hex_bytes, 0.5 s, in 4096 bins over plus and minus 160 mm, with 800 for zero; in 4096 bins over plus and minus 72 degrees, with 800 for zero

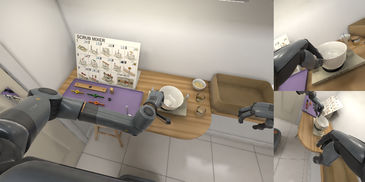R 470 527 233, 1 100 0, -77 1 64, 35, tips 17 21 123, 26 72 125, 6 73 124, -13 41 67. L 128 604 388, 33 88 33, -19 41 -89, 0, tips 14 -39 123, 24 -50 124, 6 -45 63, -14 -43 56. Base. Head 11 53. Camera 711, 0 80 61, 100 0 0

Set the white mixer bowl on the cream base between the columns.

800800800800800800A268008008008008008008008008008008008007BE7AD8937BF8867B1FFF800800800800800800800800800800800800800800800800800
